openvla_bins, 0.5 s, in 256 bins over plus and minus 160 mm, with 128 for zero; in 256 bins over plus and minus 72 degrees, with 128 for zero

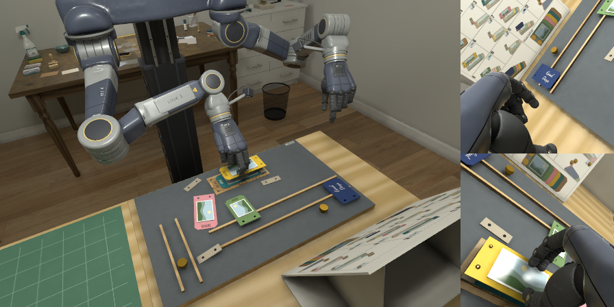R 22 33 776, 8 79 61, 41 53 -74, 28, tips 14 25 124, 23 67 125, 7 69 125, -10 42 56, -22 42 51. L 288 -120 788, 6 79 62, -2 -62 79, 35, tips 15 -12 124, 15 -81 125, 6 -43 74, -10 -40 66, -21 -40 59. Base. Camera 571, -6 -79 -61

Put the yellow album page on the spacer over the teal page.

129 139 137 128 128 128 35 128 128 128 128 128 128 128 128 128 128 128 128 128 128 128 128 128 128 128 128 128 93 128 128 128 128 128 128 128 128 128 128 128 128 128 128 128 128 128 128
